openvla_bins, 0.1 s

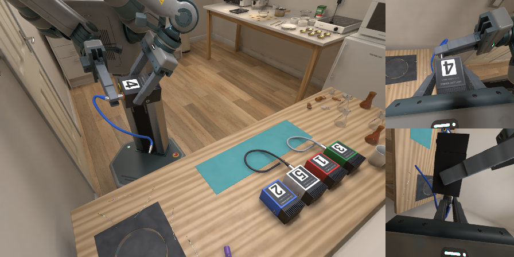R -226 -83 585, 46 84 -28, 27 -43 -86, 17. L -179 -116 624, -61 63 48, -44 -78 45, 75. Camera 672, -4 -74 -67

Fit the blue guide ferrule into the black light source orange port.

130 127 129 128 128 128 0 128 128 128 128 128 128 129
